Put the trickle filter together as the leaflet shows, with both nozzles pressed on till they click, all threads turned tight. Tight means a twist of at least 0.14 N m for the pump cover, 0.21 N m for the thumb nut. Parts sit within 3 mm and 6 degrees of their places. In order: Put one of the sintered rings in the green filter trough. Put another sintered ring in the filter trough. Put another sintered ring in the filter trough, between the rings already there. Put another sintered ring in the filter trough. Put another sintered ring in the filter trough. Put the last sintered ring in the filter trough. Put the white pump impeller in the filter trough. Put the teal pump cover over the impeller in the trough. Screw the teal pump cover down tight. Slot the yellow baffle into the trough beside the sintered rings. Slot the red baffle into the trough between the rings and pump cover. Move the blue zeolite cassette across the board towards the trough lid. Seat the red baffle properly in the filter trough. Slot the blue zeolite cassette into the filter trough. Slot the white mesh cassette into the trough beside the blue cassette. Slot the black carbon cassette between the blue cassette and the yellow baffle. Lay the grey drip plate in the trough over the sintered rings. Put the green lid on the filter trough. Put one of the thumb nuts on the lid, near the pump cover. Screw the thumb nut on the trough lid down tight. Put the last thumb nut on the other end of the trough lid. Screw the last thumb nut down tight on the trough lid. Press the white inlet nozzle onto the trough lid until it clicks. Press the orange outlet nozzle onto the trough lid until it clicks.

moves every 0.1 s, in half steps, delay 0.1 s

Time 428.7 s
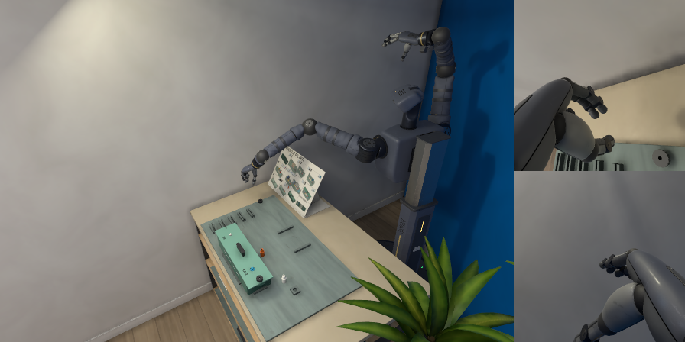C532 R661599659470573562429440537096t515488623i521606624m504606625r487607622l472604602e734628667 L463764637491599489583501444033t515477624i524429625m506429626r490460566l478461560e555687648

L498502498 B550503575
B552504578
L500500498 B552504580
B552504578
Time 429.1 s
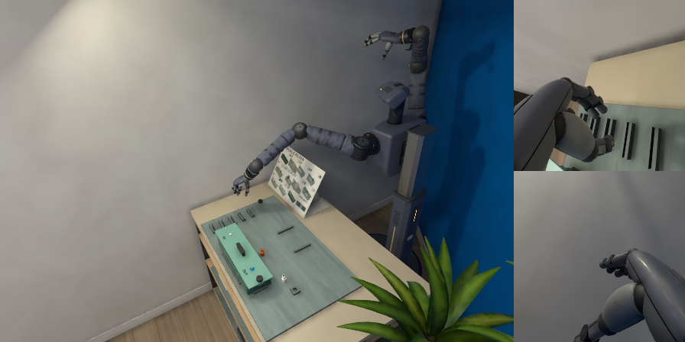C532 R641599672457573553423440520096t515488623i521606624m504606625r487607622l472604602e710628696 L453764606494599487593501464033t515477624i524429625m506429626r490460566l478461560e540688637

R499500496 B550504575
B548504572
L500500500 B544503566
B539503558
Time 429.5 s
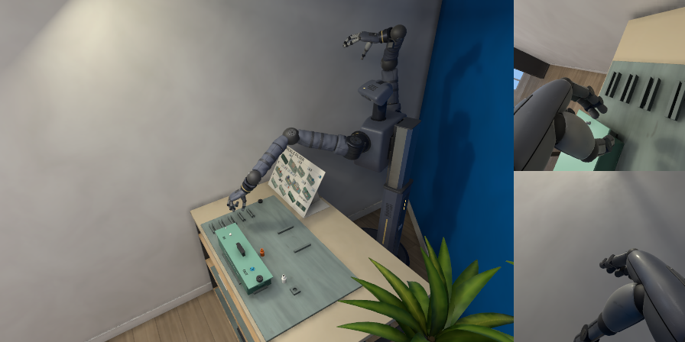C532 R617599680446573542420440502096t515488623i521606624m504606625r487607622l472604602e679628720 L450765572498599486599500486033t515477624i524429625m506429626r490460566l478461560e527687623

B533502550
L503498499 B527502541
L502498501 B521501530
L502498501 B514501519
